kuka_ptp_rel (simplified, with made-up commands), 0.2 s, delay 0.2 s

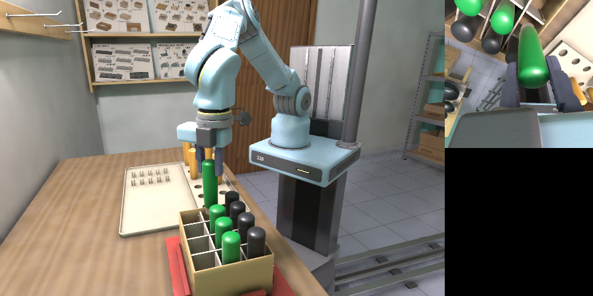R joints 3 47 36 76 -49 78 -2, 641 175 204, -1 1 -100, 26 -97 -1, 30. Torso joints 514. Camera 996 536 427, -68 -66 -33, -69 72 -2

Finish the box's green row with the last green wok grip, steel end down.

PTP_REL {A1 0.51, A2 2.42, A3 0.54, A4 1.72, A5 -1.32, A6 -3.82, A7 3.11}
GRIP(24.4)
SET_torso({t1 1.8})
